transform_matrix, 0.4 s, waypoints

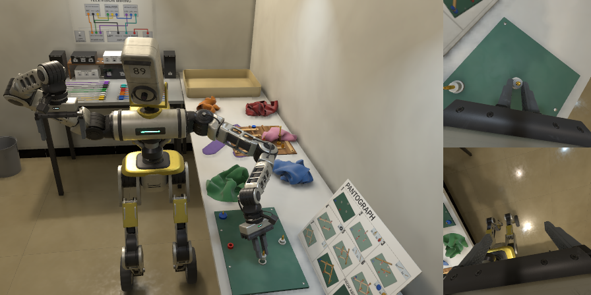R 330 -269 422, 0 0 -100, 0 -100 0, 110. L 563 367 48, 42 19 -89, 41 -91 0, 19. Base. Camera 1413 27 999, -84 17 -51, 17 98 5
right matrix: 1.000 0.000 0.000 0.330 0.000 -1.000 0.000 -0.269 0.000 0.000 -1.000 0.422; gripper: 0.110
left matrix: 0.809 0.412 0.420 0.563 0.366 -0.911 0.190 0.367 0.461 0.000 -0.887 0.048; gripper: 0.019
base: 0.000 0.000 0.000

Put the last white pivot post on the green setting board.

left matrix: 0.808 0.412 0.420 0.562 0.366 -0.911 0.190 0.367 0.461 0.000 -0.887 0.038; gripper: 0.000
